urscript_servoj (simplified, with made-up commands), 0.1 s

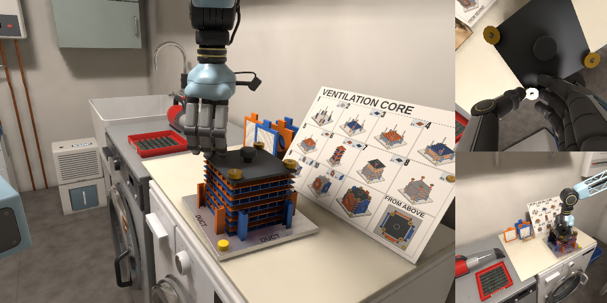R joints 72 51 85 126 -59 65 -166, 550 -84 178, 0 0 -100, -86 -51 0, 23, tips 0 -22 176, 30 20 177, 0 24 179, -30 19 178. Torso joints 530. Base. Camera 92 -519 402, 71 60 -36, 65 -76 3
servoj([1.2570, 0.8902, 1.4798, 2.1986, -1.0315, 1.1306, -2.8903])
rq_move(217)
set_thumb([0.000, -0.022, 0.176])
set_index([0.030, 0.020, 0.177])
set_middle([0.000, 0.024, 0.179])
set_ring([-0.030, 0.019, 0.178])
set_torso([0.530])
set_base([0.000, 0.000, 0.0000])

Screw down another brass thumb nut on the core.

servoj([1.2440, 0.8063, 1.4205, 2.1984, -0.9667, 1.0554, -2.6497])
rq_move(243)
set_thumb([0.000, -0.016, 0.174])
set_index([0.030, 0.017, 0.177])
set_middle([0.000, 0.015, 0.177])
set_ring([-0.030, 0.016, 0.177])
set_base([0.000, 0.000, 0.0003])
